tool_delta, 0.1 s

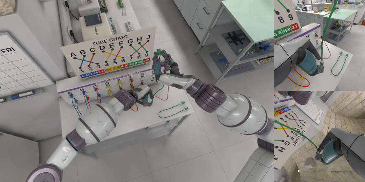R 95 519 415, -28 -17 94, -95 -5 -30, 0, tips 22 43 153, 24 72 155, 9 55 80. L 85 919 386, 43 90 -13, -26 -1 -96, 14, tips 21 -34 153, 23 -82 155, 9 -54 92. Base. Camera 2002, 0 90 44, 100 0 0

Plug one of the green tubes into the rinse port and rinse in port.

R499498499500500500501t501505499i501494498m500500500 L507501505499499499494t500496500i501506500m500500500 B500500500
